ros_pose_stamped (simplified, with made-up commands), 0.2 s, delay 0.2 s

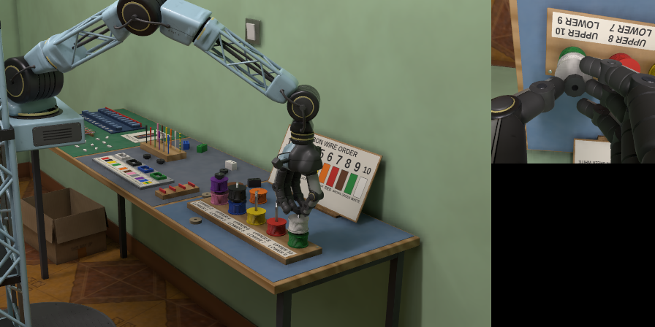R 591 -636 130, 0 1 -100, -21 98 1, 24, tips 0 -22 175, 30 16 176, 0 25 178, -30 17 177. Base. Camera -384 -2140 821, 45 84 -31, 88 -47 1
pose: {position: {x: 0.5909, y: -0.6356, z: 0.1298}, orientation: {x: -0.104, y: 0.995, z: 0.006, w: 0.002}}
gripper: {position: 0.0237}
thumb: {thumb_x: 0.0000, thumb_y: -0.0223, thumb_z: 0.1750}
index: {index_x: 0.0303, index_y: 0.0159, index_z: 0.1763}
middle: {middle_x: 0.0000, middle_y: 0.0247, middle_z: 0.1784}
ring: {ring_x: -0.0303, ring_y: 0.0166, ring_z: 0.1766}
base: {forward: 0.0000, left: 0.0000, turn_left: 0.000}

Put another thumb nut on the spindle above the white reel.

pose: {position: {x: 0.5910, y: -0.6365, z: 0.1236}, orientation: {x: -0.104, y: 0.995, z: -0.001, w: 0.000}}
gripper: {position: 0.0077}
thumb: {thumb_x: 0.0000, thumb_y: -0.0063, thumb_z: 0.1690}
index: {index_x: 0.0303, index_y: 0.0108, index_z: 0.1743}
middle: {middle_x: 0.0000, middle_y: 0.0087, middle_z: 0.1734}
ring: {ring_x: -0.0303, ring_y: 0.0115, ring_z: 0.1746}
base: {forward: 0.0001, left: 0.0000, turn_left: 0.000}
